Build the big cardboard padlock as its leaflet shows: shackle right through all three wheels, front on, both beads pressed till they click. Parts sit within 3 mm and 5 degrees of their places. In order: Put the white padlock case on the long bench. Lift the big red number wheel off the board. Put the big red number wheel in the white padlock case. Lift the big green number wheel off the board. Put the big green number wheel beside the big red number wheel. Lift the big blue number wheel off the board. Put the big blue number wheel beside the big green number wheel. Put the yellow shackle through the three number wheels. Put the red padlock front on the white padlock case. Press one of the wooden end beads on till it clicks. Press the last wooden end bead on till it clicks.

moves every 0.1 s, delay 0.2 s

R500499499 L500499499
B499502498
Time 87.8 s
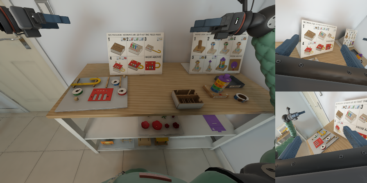C544 R559519360407511534536528589110e679602287 L428515360557515581581479446110e318589263

B496509493
B492518486
B488527479
B485535473
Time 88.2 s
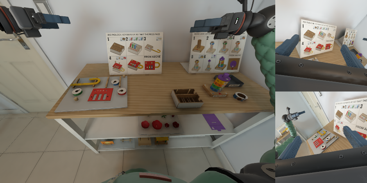C544 R559519360407511534536529589110e679602288 L428515360557515581581479446110e318589262

B482543467
B479550460
B477556456
B475560453
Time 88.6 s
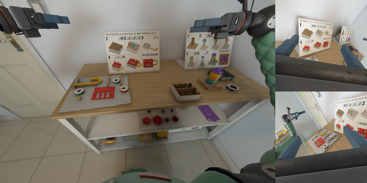C544 R559519360407511534536529589110e679601287 L428515360557515581581479446110e317589263

B474564450
B474565450
B473566449
B473565449
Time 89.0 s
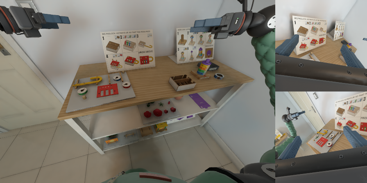C543 R559519360407511534536528589110e681602292 L428515360557515581581479446110e320589262

B474562452
B476559455
B478553459
B481545464
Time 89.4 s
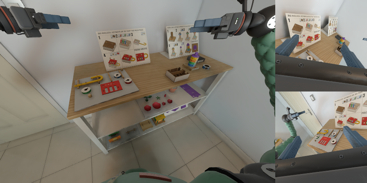C543 R559519360407511534536529589110e681602292 L428515361557515581581479446110e320589263

B484539469
B487531476
B490522483
B494513489
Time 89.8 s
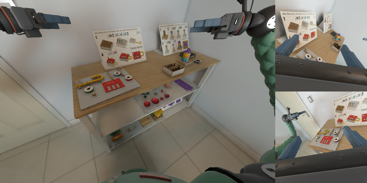C543 R559519360407512534536528589110e681602289 L428516361557515581581478446110e320589263

hold
hold
hold
hold
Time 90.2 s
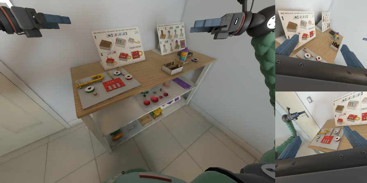C543 R559519360407512534536529589110e680602287 L429516361557515580581479446110e318589264

hold
hold
hold
hold
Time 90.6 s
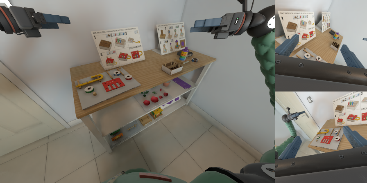C544 R559519360407512534536529589110e679602287 L428515360557515581581479446110e318589263

hold
L501499499
L502500500
L504501501499501501500e501499505
L505502502e501497505
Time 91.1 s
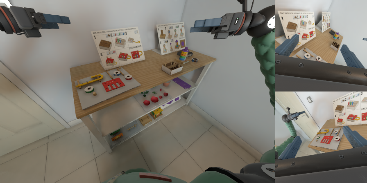C544 R559519360407511534536529589110e679602287 L428516360557515581581479446110e318589264

L507502502499501501500e501497507
L509504503499502501500e502497508
L511505505498502502500e502496511
L512507506498502503500e503494512
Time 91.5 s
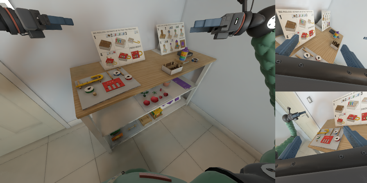C544 R559519360407511534536529589110e679602287 L431517362558517580581479445110e318588265

L513508506498503503500e502492510
L515509506498503503500e502491511
L516510507497503503500e503492514
L516511507497503503500e503490513
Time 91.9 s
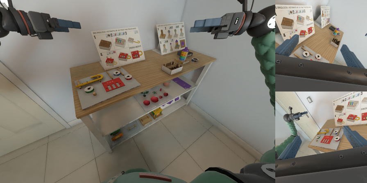C544 R559519360407512534536529589110e679602287 L436520364560521577580480443110e318585269

L516512508497503504500e503488513
L516513507497503504500e504486513
L517515508496503505500e503485514
L516516508496502505500e503486514
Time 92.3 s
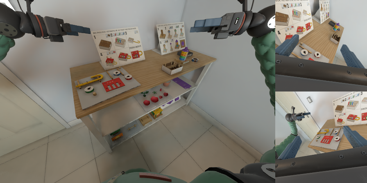C544 R559519360407512534536529589110e679602286 L443525368562527573578482440110e319579273

L516517508496502505500e503483513
L515518507496502505500e503483512
L513518506497502506500e503484511
L512519507497502506500e503484511
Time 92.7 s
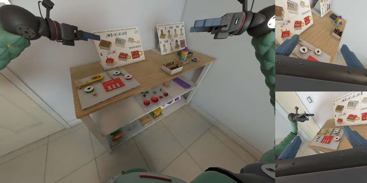C544 R559519360407512534536529589110e679601287 L449532372563535570577483439110e320572278

L510519507496502506500e503481510
L508520507496502506500e504479509
L507520506496501506500e503479508
L504520506496500506500e503481508
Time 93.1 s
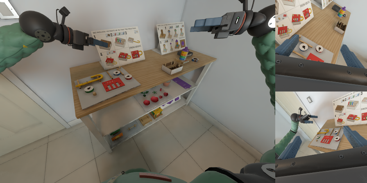C544 R559518360407512534536529589110e679601287 L455541376561545565577487437110e321564282

L502520506496500507500e503483508
Re499500501 L500519506497500507500e503482506
L499518505497500506500e502481504
L497519504497500505500e503482503
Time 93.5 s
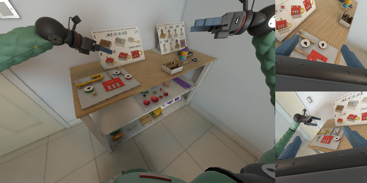C544 R559518360407512534536529589110e679601287 L458550379557554562577490437110e322555284

L495517505497500505500e502482502
L494515504497499506500e502483503
L493514504497499505500e504485504
L493513504498499505500e503487503
